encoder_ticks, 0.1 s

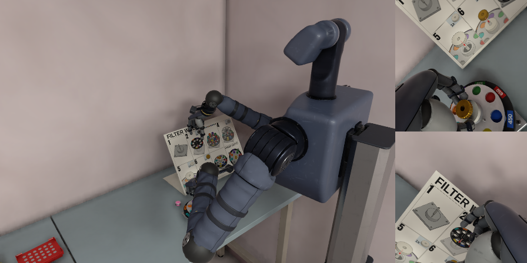R joints 51 12 -41 91 16 -96 43, 630 -80 267, -1 0 -100, 100 -8 -1, 40, tips 15 9 124, 15 84 125, 7 43 74, -10 40 66, -22 39 59. L joints 18 32 -49 116 13 -72 38, 449 92 89, 0 0 -100, -95 32 0, 32, tips 16 -24 124, 24 -70 126, 6 -70 125, -10 -41 65, -22 -39 59. Torso joints 860. Camera -285 844 891, 63 -65 -42, -72 -69 -3
2627,2182,1587,3078,2229,959,2542,40,15,9,124,15,84,125,7,43,74,-10,40,66,-22,39,59,2251,2408,1493,3366,2194,1234,2482,32,16,-24,124,24,-70,126,6,-70,125,-10,-41,65,-22,-39,59,860

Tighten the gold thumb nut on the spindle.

2626,2183,1587,3079,2229,959,2542,40,15,10,124,15,84,125,7,44,74,-10,40,66,-21,39,59,2204,2279,1517,3350,1970,1043,2694,25,15,-26,124,24,-67,125,7,-68,125,-10,-41,65,-21,-39,59,860
